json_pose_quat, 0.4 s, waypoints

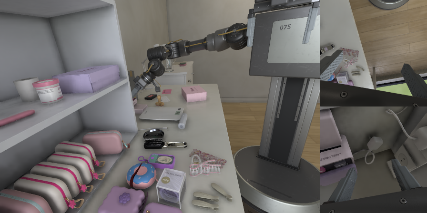R 517 -646 114, 61 -46 -64, 72 65 23, 66. L 455 -49 342, 0 0 -100, 0 100 0, 110. Camera 995 17 368, -67 -64 -38, -65 75 -10
{"right": {"position": [0.517, -0.646, 0.114], "rotation": [0.417, 0.411, 0.808, -0.072], "gripper": 0.066}, "left": {"position": [0.455, -0.049, 0.342], "rotation": [0.000, 0.000, 1.000, 0.000], "gripper": 0.110}}

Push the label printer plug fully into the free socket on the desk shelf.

{"right": {"position": [0.550, -0.640, 0.089], "rotation": [0.371, 0.326, 0.856, -0.153]}}
